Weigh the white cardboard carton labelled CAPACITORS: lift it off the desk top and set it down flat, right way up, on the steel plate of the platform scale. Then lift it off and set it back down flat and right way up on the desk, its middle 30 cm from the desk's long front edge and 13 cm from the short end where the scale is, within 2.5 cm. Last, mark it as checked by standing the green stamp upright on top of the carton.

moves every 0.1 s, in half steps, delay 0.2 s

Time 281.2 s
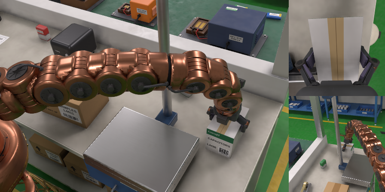C545 R551710417515595525585500447096e486628395

R498454499
R489432496
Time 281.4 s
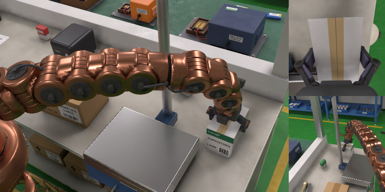C545 R551708417516595525585500447096e486627395

R471426493500502500500
R452440487497504501500
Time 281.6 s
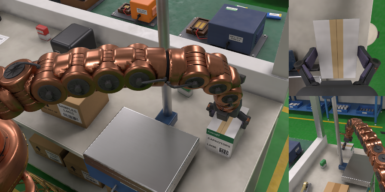C545 R550702417516595525585500447096e484621394

R438468485497506503500
R431492485499506504500
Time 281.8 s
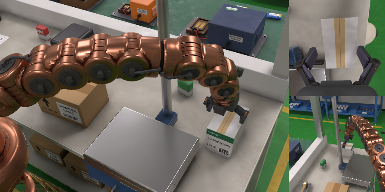C545 R545695416517595525584499446096e480611394

R422498482499508504500
R411500476497508503500
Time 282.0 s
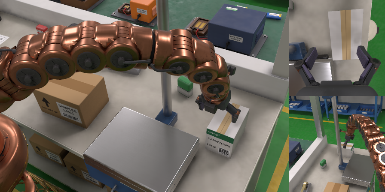C545 R536694414517596524582500443096e475604393

R401498475497510503500
R398498479499510504500e433466448
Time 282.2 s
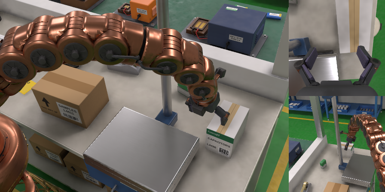C545 R526694411518596523580499440096e469598392

R395500480498510506500e434470442
R377508485498510506500
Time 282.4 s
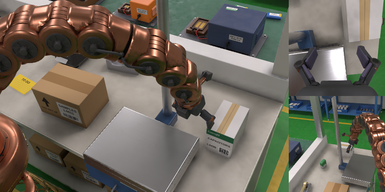C545 R519693409518596522578499438096e463593389

R367506503500510506500
R389500514498510506500
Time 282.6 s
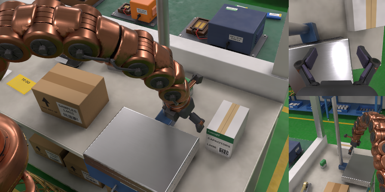C545 R503694408519596521575500434096e455590383

R403500530498510506500
R407500551498510506500
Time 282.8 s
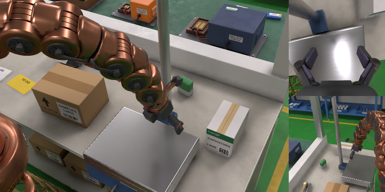C545 R492694410519596519572500431096e448586384

R418502567499510504500
R435502580499510504500
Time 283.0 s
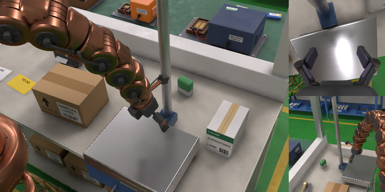C545 R485694414519597518570500429096e443583389

R454500593499510504500
R475500601499510504500
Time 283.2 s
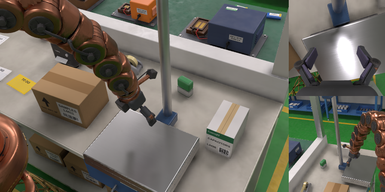C545 R477694425519597516566500425096e438581399

R494500605501510504500
R514500603501510503500
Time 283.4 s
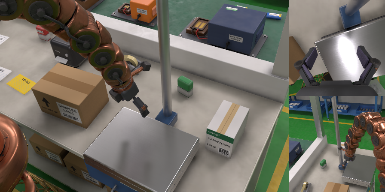C545 R475694433519597515564500423096e436581410

R534500599499510502500
R554504590499510502500
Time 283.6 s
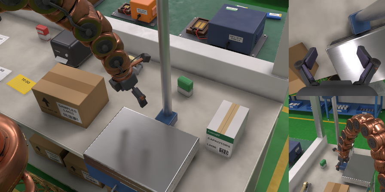C545 R476694444518597514561500421096e436582420

R570504576501512503500
R585504562502512501500
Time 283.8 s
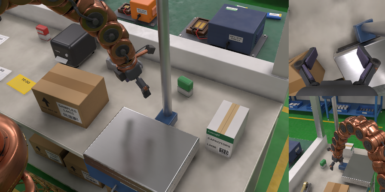C545 R481694454517598512558500419096e438585430

R593506550501510498500
R596506542501510498500
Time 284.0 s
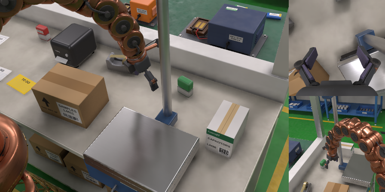C545 R490695461517598511554500416096e443589435

R595504538503510499500
R591508537503508499500
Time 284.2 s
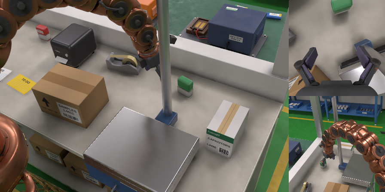C545 R503695467517598510550500414096e449594439

R586514533501506498500
R568532525501506498500
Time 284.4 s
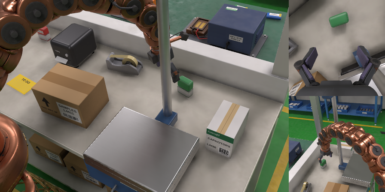C545 R510696470517598509548500413096e456600440

R544544514
R521530507
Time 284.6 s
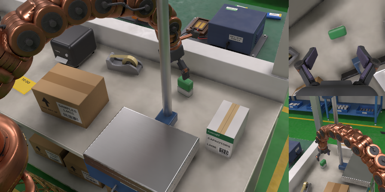C545 R518699473517598508546500411096e462607442

hold
hold
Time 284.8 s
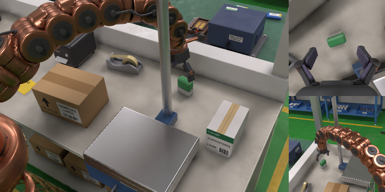C545 R520702474517598508546500411096e464611442

hold
R501526503500500500490
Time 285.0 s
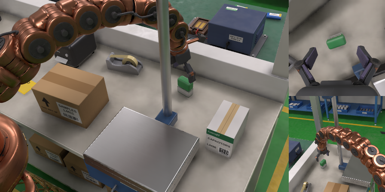C545 R520702474518598509546500411096e464611442

R505550506
R505558506
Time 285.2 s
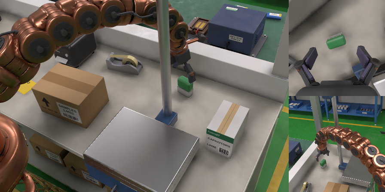C545 R520704474518598509546500411095e464612442

R501548503
R503540503
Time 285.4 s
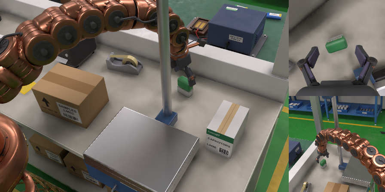C545 R521710474517598509546500411086e466617443

R503532503
R501518503
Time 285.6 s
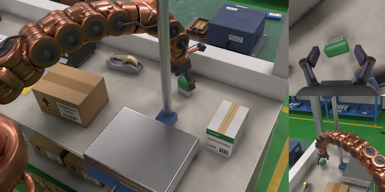C545 R521715474517598509546500411086e467621443

hold
hold
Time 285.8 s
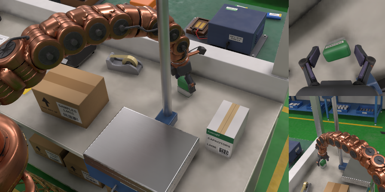C545 R521717475517598509546500411086e467623444

R500500500500500500460
R500500500500500500460
R500500500500500500460
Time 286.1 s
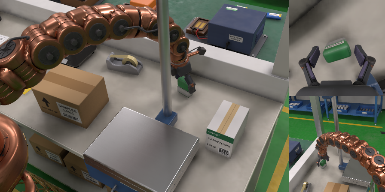C545 R521717475518598509546500411086e467623444

R500500500500500500460
R500500500500500500460
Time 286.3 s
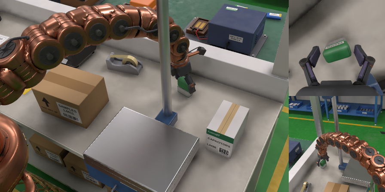C545 R521717475518598509546500411075e467623444

R500500500500500500460
R500500500500500500490
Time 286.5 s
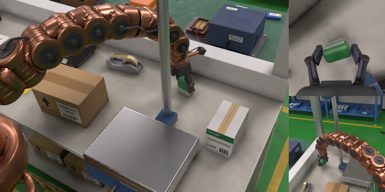C545 R522717475518598509546500411066e467623444

R500500500500500500490
R500494500500500500490
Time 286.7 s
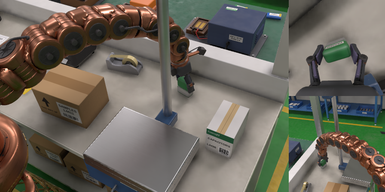C545 R521717475518598509546500411066e467623444

R496468499
R491438495
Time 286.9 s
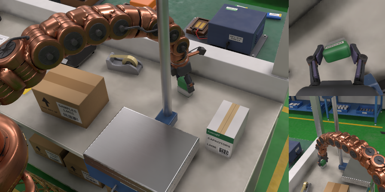C545 R521717475518598509546500411066e467622444

R476416488
R459414483
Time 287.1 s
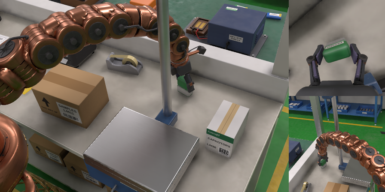C545 R521713475518598509546500411066e465617443

R439422475
R421442465
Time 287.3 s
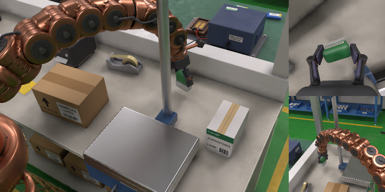C545 R518704473519598510546500411066e461607442

R411454462
R408460461
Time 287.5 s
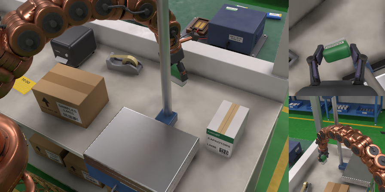C545 R511696470519598510546500411066e454598440

R406464458e436434470
R409466455e437440466
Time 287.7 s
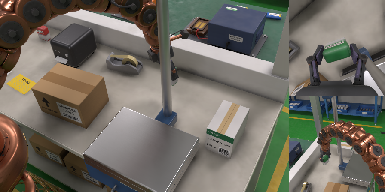C545 R501692466519598510546500411066e446590438

R415470444
R425472431
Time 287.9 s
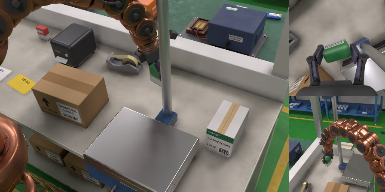C545 R491688462519598510546500411066e439583434

R438482416
R456490405
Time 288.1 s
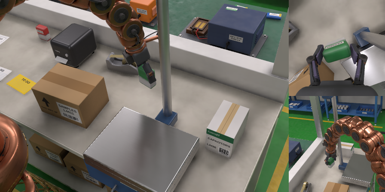C545 R482685455519598510546500411066e433578428

R480496397
R496500392
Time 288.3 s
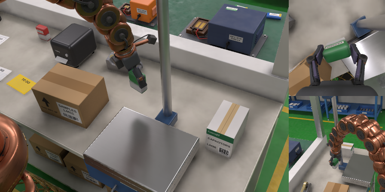C545 R476683446519598510546500411066e430574420

R518500395
R537500401
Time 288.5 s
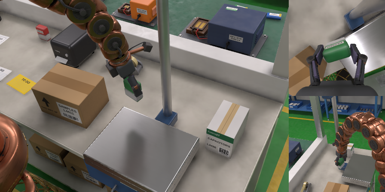C545 R475683432518598510546500411066e430573411

R557500411
R572500422
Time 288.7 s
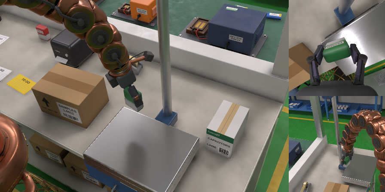C545 R477683424518598510546501411066e433573402

R590500440
R599502460
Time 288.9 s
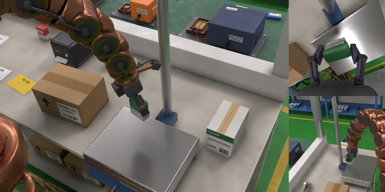C545 R484683414517598510546501411066e438575395

R605500480499500497500
R605502499
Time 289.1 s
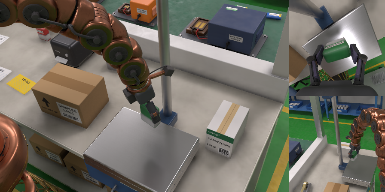C545 R494683409516598510546501411066e445578391

R607500512
R605502520
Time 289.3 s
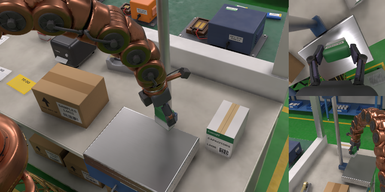C545 R505683407516598510547501412066e453582392

R603502520
R598502520
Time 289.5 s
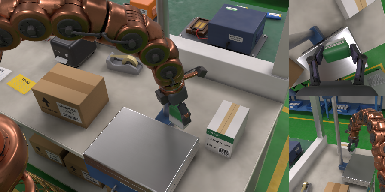C545 R519683410516598509547501412066e460587395

R588502519
R578502518e550550522
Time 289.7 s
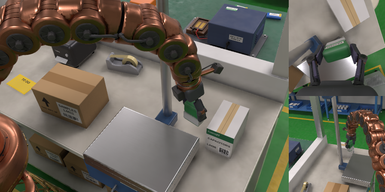C545 R527683411516598509547501412066e467593398

R574502517e548552513
R565512512e542560505
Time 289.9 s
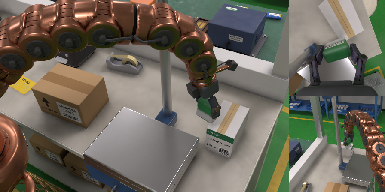C545 R537682413516598509547500411066e473599401

R557518513e541566502
R539514508
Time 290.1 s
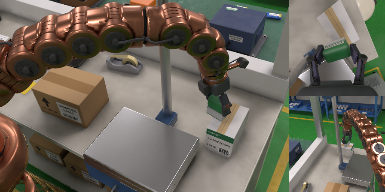C545 R544683415516598509547500411066e478606402

R518510503
hold
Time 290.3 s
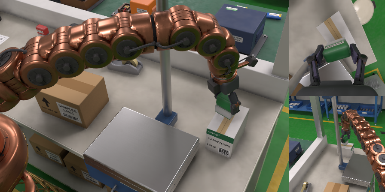C545 R549685416517598509547500412066e482612402

hold
hold
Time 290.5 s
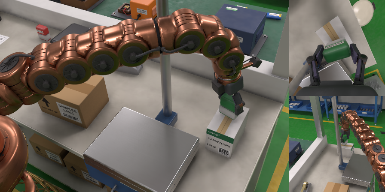C545 R550685417517598509546500411066e482612402

R500508500
R500518500
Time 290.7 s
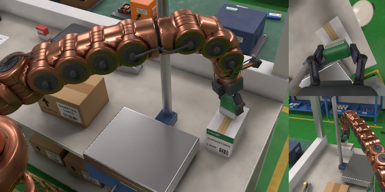C545 R550685416518598509546500411066e482612402

R500522500
R498520499
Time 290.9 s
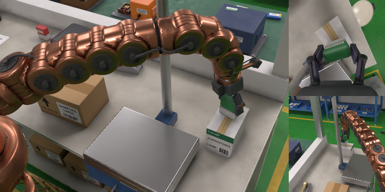C545 R550687416517598509546500411066e482613402

R498512499
hold
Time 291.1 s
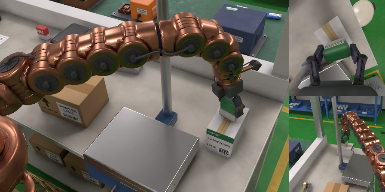C545 R551689416518598509546500411066e482614402

hold
R500502500500500500530
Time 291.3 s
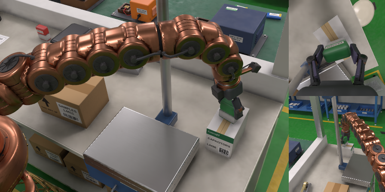C545 R550690416518598509546500411066e482614402

hold
hold
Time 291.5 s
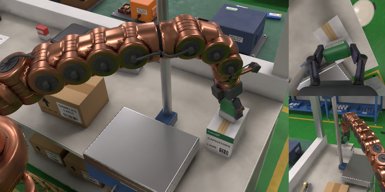C545 R550690416518598509546500411066e482614402

hold
hold
